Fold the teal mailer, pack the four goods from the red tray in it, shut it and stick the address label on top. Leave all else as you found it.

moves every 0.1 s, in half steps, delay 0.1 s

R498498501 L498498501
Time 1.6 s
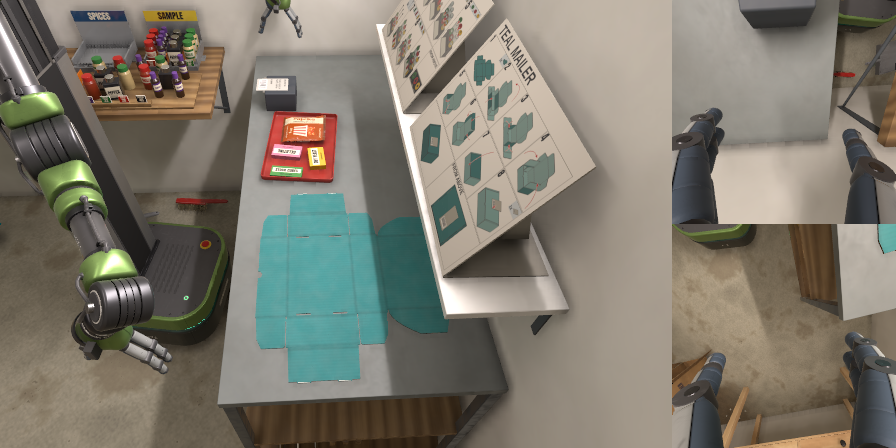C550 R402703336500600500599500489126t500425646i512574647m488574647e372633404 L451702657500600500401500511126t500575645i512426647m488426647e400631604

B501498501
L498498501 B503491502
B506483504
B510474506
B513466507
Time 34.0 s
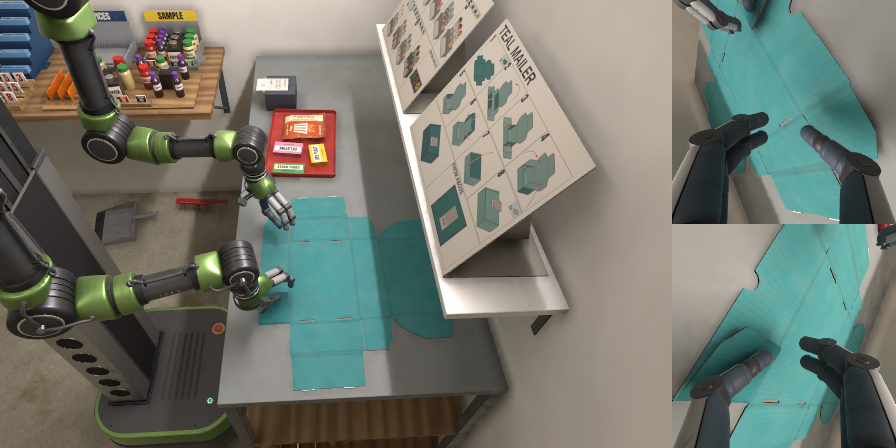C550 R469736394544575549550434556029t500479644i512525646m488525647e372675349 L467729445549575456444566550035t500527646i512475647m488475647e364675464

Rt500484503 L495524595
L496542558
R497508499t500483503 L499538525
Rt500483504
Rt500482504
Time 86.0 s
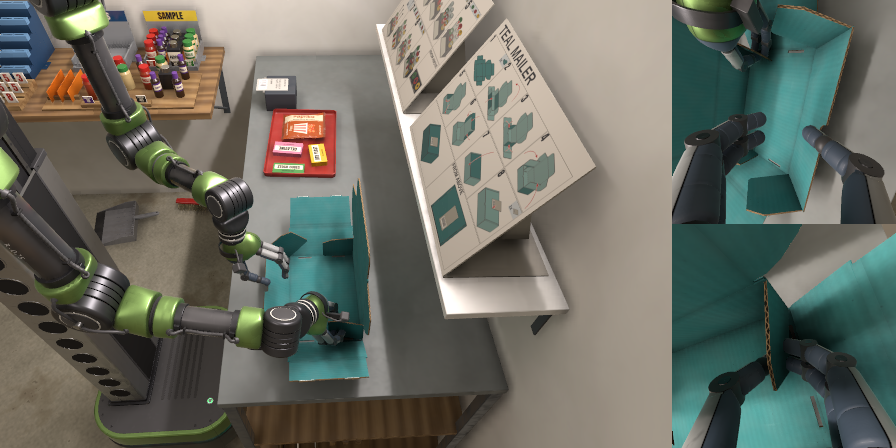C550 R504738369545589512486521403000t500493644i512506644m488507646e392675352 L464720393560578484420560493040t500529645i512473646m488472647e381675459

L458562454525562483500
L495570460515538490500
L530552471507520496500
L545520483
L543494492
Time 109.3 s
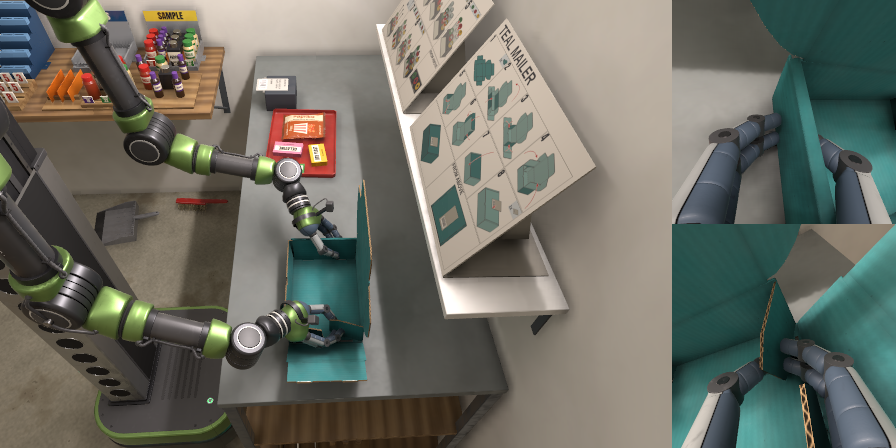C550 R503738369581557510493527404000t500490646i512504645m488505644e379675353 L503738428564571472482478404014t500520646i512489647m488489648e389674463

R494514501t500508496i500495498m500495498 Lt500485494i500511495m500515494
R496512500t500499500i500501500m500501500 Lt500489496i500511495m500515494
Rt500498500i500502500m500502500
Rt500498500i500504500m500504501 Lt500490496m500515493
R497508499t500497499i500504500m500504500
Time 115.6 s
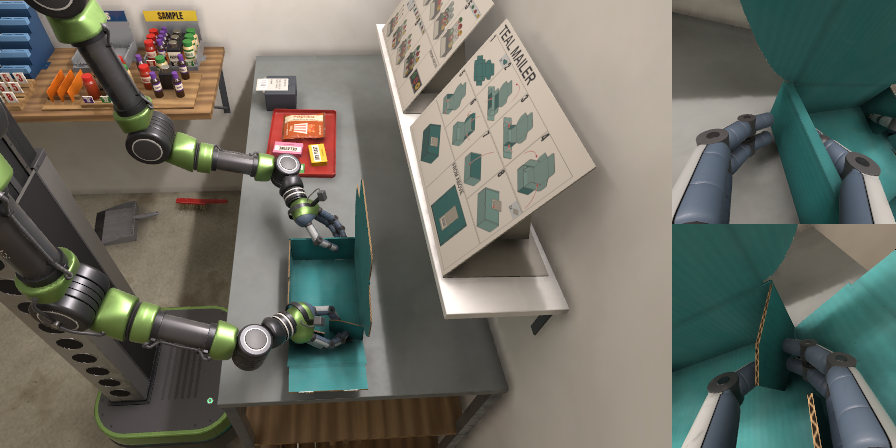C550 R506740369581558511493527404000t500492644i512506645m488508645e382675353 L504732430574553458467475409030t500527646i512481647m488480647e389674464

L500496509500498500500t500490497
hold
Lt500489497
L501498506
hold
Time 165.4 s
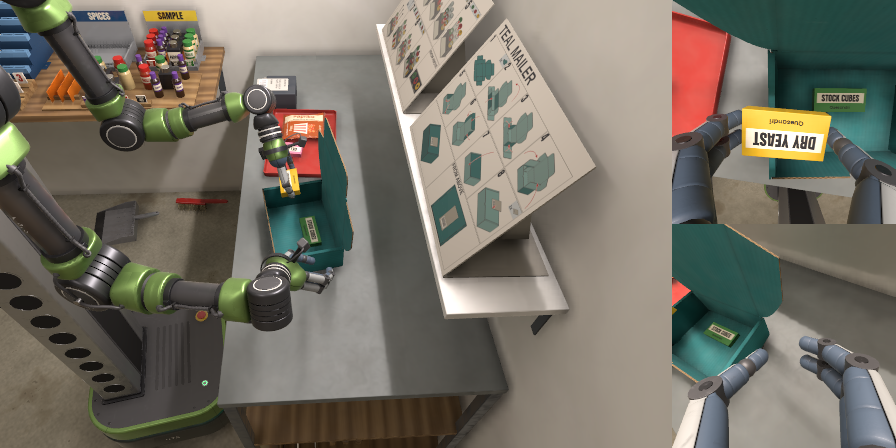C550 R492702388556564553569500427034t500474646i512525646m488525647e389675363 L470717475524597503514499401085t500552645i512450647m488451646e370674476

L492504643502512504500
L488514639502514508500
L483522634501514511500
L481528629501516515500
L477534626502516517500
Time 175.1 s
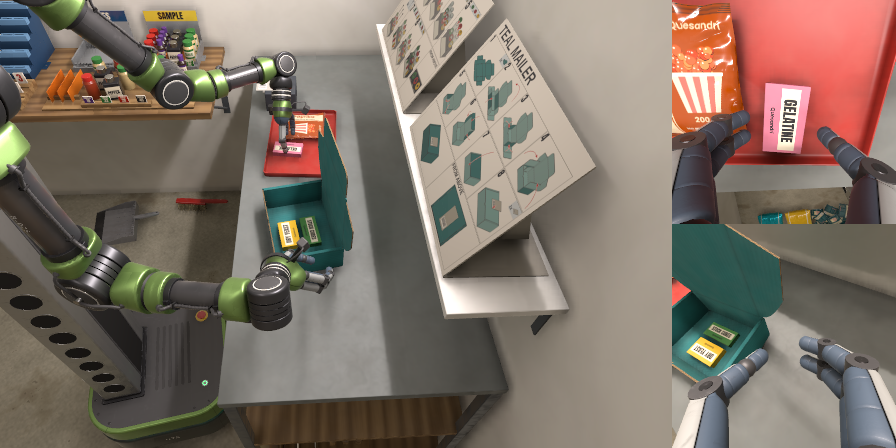C550 R492702388556564553569500427034t500474646i512525646m488525647e389675364 L464733535506600499491500400073t500546645i512455647m488456646e393662502

L498520496i500502500
L500528496t500497500i500503500
L501528497t500497500m500502500
L499528498t500494500i500505500m500505500
L497524499t500499500i500501500m500501500
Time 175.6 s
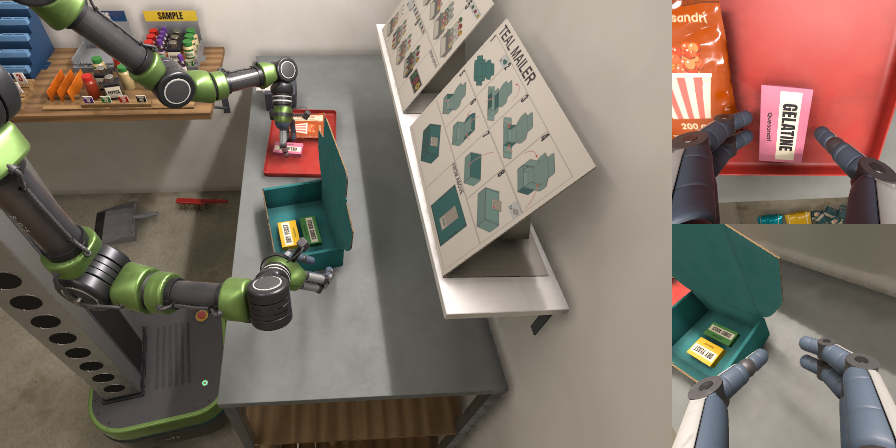C550 R492702388556564553569500427034t500474646i512525646m488525647e389675364 L464738534506600499491500400067t500542645i512458647m488459646e394661503

L497516499t500501500
Lm500498500
hold
hold
L497500499499500498500
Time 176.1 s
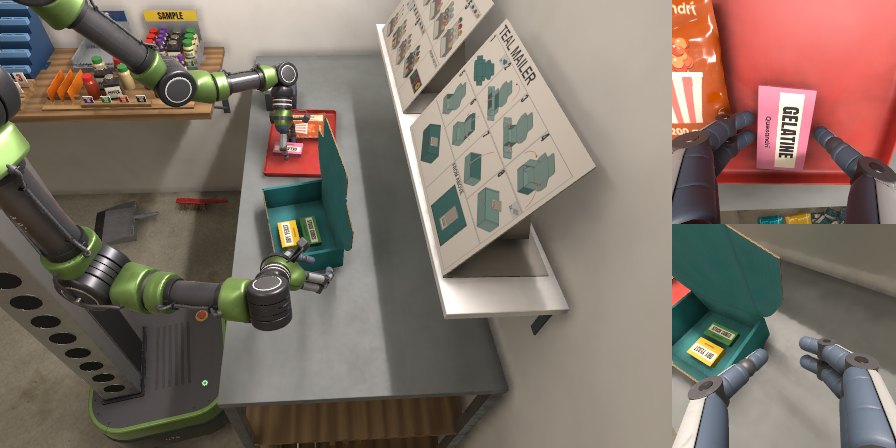C550 R492702388556564553569500427034t500474646i512525646m488525647e389675364 L464741534507600499491500400065t500542645i512459647m488460646e395660503

Lm500498501
Lm500497501
Lt500496500i500504500m500503501
L499502503t500495500i500505500m500505500
Lt500495500
L499502503t500495500i500505500m500505500
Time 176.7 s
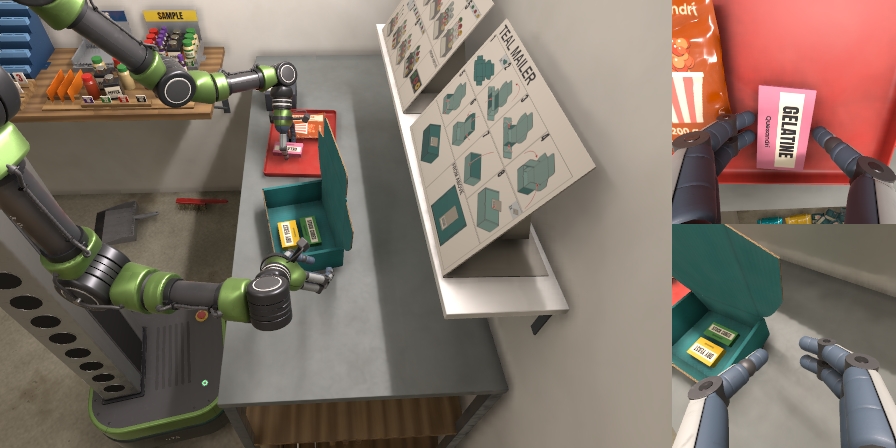C550 R492702388556564553569500427034t500474646i512525646m488525647e389675364 L464741535507600500491500400061t500539645i512461647m488461647e395661503

Lt500495500i500505500m500505500
Lt500495500i500505500
L498498496t500499500i500501500m500505500
L498480496t500501500
L497458490t500499500m500500501
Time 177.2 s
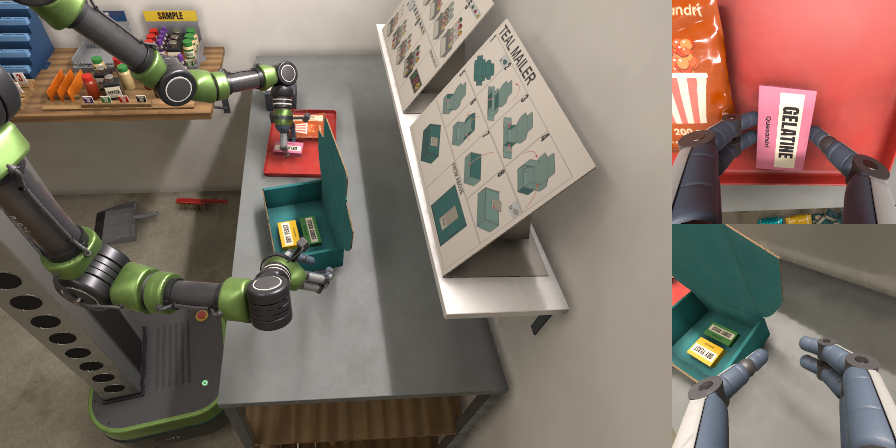C550 R492702388556564553569500427034t500474646i512525646m488525647e389675364 L464741535507600500491500400053t500535646i512465647m488465646e395660504

L503438467500496496500t500495499i500503499m500501500
L508430437500492491500t500491499i500506499m500503500
L513432406500488487500t500489498i500508499m500506499
L515434389499486485500i500508499m500507499
L517436379499486485500i500509498
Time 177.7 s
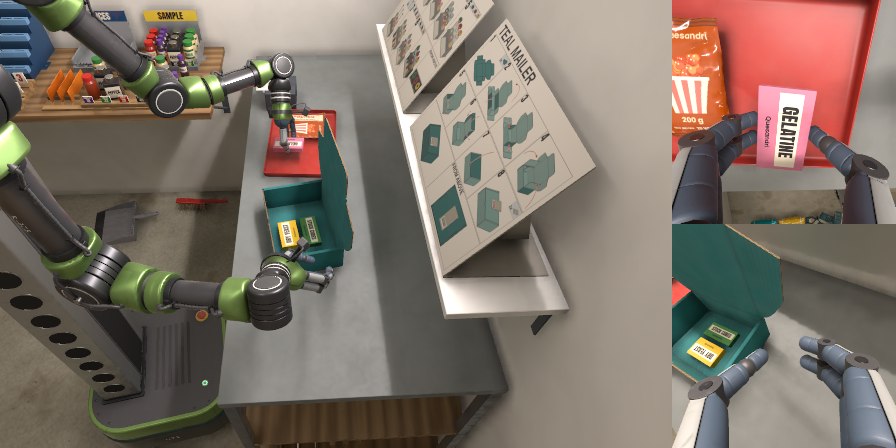C550 R492702388556564553569500427034t500474646i512525646m488525647e389675364 L466729526511599500495500400051t500533645i512466647m488465647e388666496

L518440376499486485500m500508498
L519448374499486485500
L517460370499486489500m500507499
L518474367499486494500
L518486365499486498500
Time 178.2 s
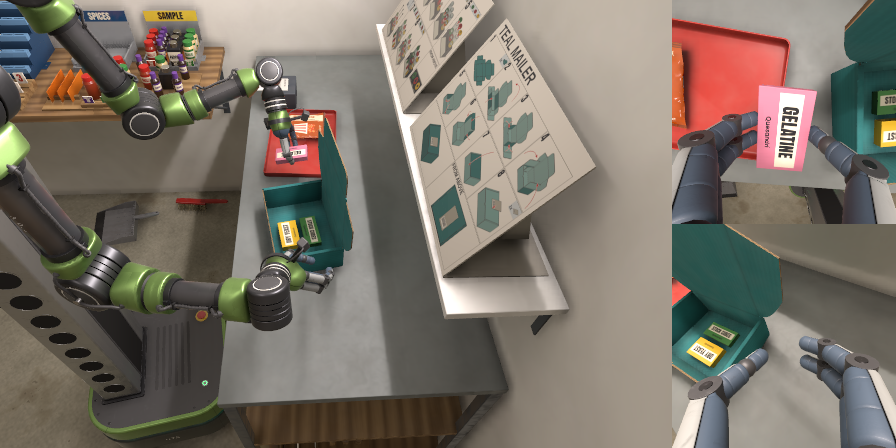C550 R492702388556564553569500427034t500474646i512525646m488525647e389675364 L470717499522598502506501400050t500533645i512466646m488466646e377672483

L518496365498488501500
L518500363496488502500
L518502363496490502500
L518502363497490504500
L518502365499488503500
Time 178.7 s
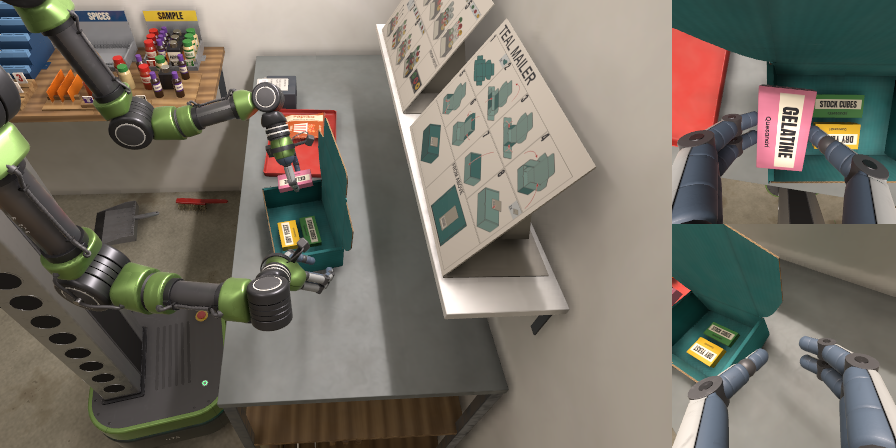C550 R492702388556564553569500427034t500474646i512525646m488525647e389675364 L474716469521598504516500401050t500533645i512466646m488466647e375673475

L516502373499488503500
L510500410
hold
hold
hold
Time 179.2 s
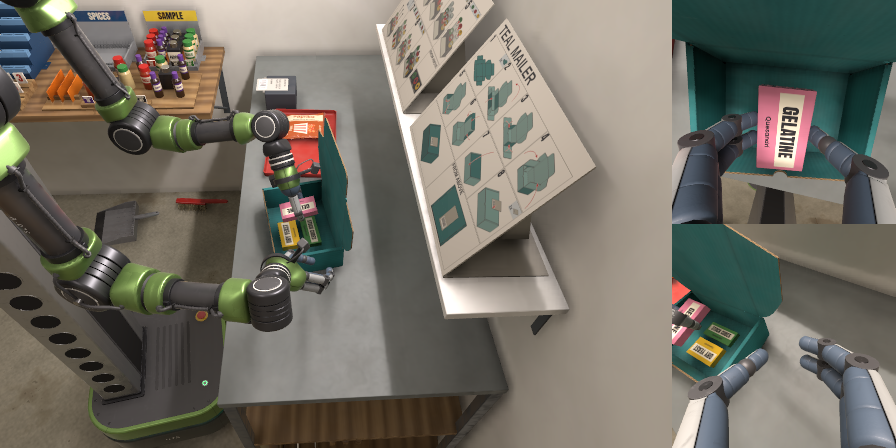C550 R492702388556564553569500427034t500474646i512525646m488525647e389675364 L478716445518598505523501403050t500533645i512466646m488466647e378672470

hold
hold
hold
L496500502
hold
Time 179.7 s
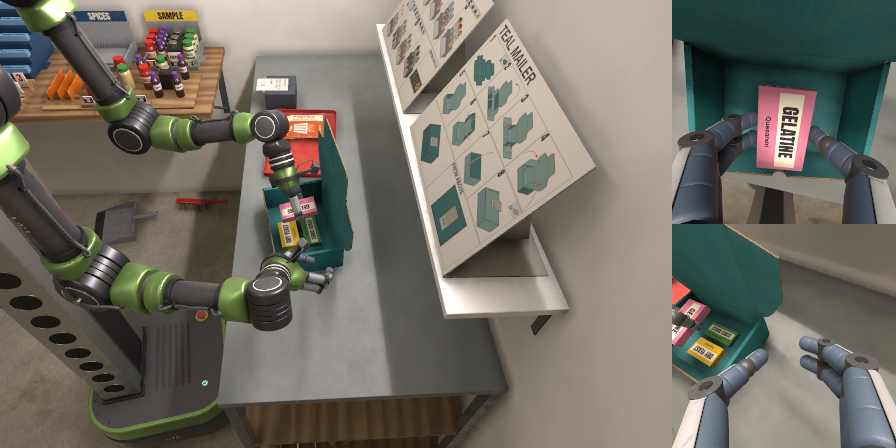C550 R492702388556564553569500427034t500474646i512525646m488525647e389675364 L478716445519598505523500403050t500533645i512466646m488466647e378672470

hold
hold
L498534501
L498570501
L498592501
L498588501
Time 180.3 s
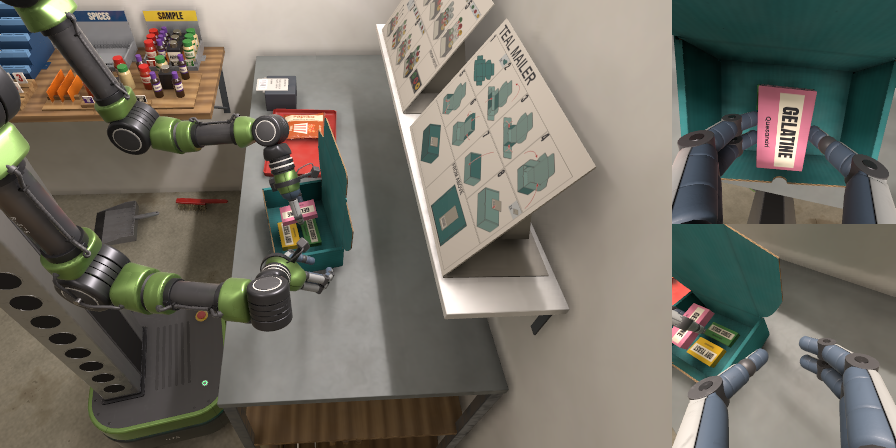C550 R492702388556564553569500427034t500474646i512525646m488525647e389675364 L478722445518598505523500403050t500533645i512466646m488466647e378672470

L498566501
L498544501
hold
hold
hold
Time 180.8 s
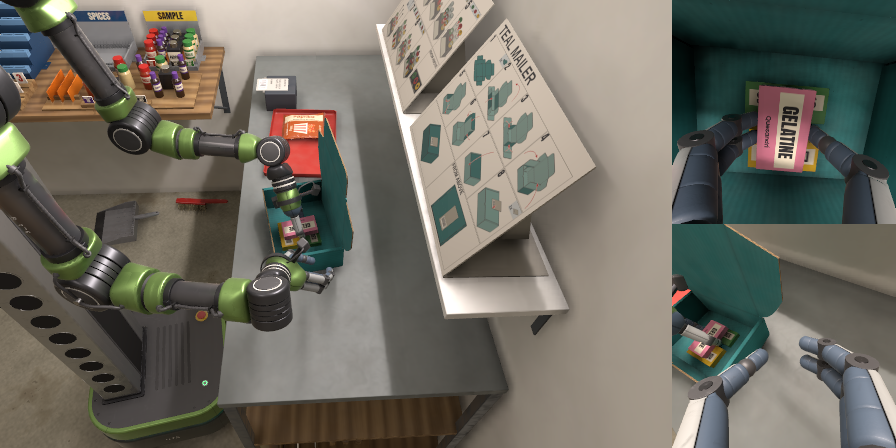C550 R492702388556564553569500427034t500474646i512525646m488525647e389675364 L478736445519598505523500403050t500533645i512466646m488466646e378672470

L497500499
hold
Lt500493499i500506500m500506499
L498498501t500498500i500502500m500502500
L498496501t500501500i500499500m500499500
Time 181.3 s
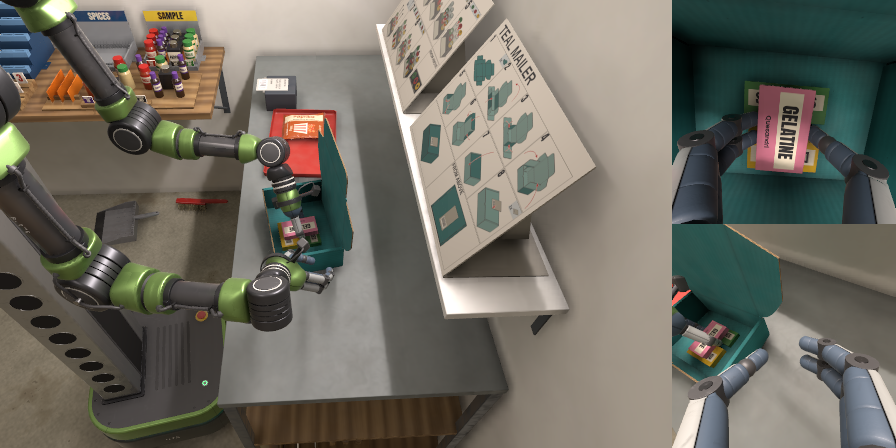C550 R492702388556564553569500427034t500474646i512525646m488525647e389675364 L478736445518598505523500403050t500533645i512466647m488466646e378672470

L498492501t500502500i500498500m500498500
L498484501t500503500i500497500m500497500
L498462501t500504500i500496500m500496500
L496442502t500507500i500494500m500494500
L496448502i500496500m500496500
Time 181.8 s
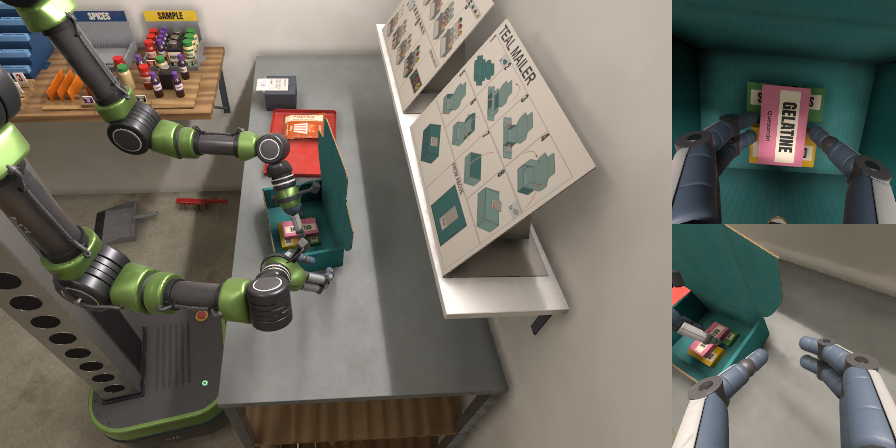C550 R492702388556564553569500427034t500474646i512525646m488525647e389675364 L478732445519598504523500403058t500537645i512462647m488462647e378672470

hold
hold
hold
L500498500
hold
hold
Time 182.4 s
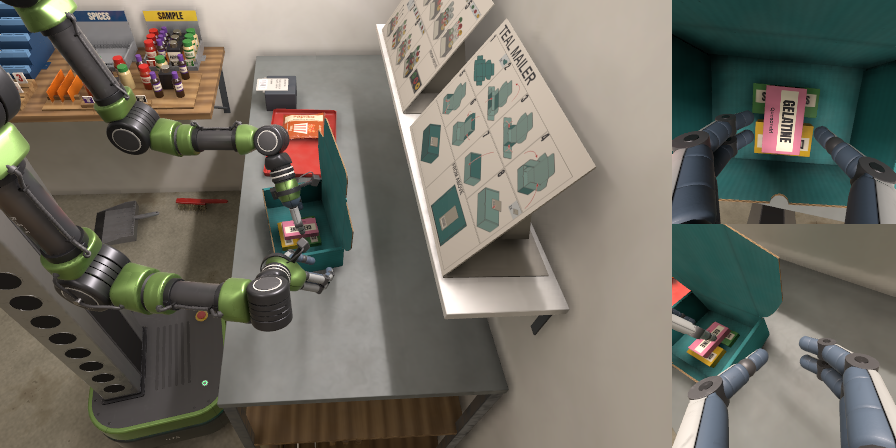C550 R492702388556564553569500427034t500474646i512525646m488525647e389675364 L478727445519598505523500403066t500542645i512459647m488459646e377672470

hold
L499498498
hold
hold
hold
L493466522500492496500t500496500i500504500m500504500
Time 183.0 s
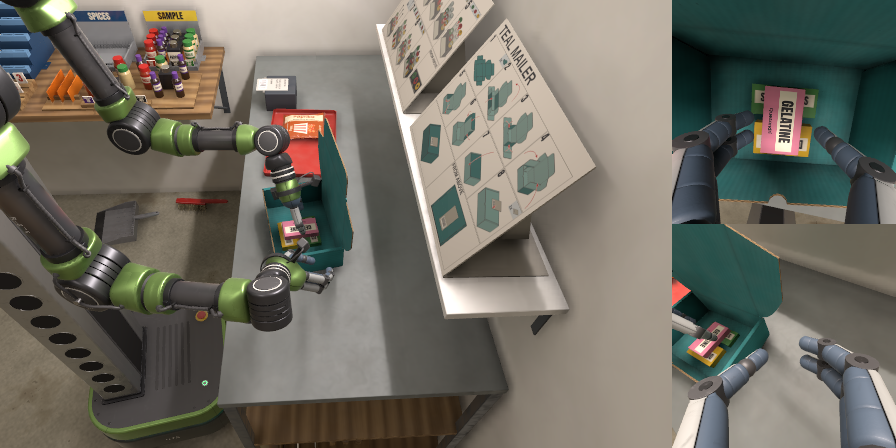C550 R492702388556564553569500427034t500474646i512525646m488525647e389675364 L478727445519598505523500403066t500542645i512459647m488459646e378672470

L490438546502484490500t500495500i500505500m500505500
L483438585502470490500t500495500m500505500
L479464616502458495500t500495500i500505500m500505500
L479486639501450497500t500495500i500505500m500505500
L480494645500448500500t500495500i500505500m500505500
